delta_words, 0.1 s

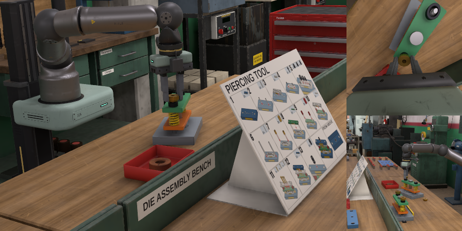R -23 416 1574, 0 100 0, 91 0 42, 32. Base. Camera 552, -2 29 96, 100 5 0

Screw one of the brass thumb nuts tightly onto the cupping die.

R down 1 cw 26 close 12
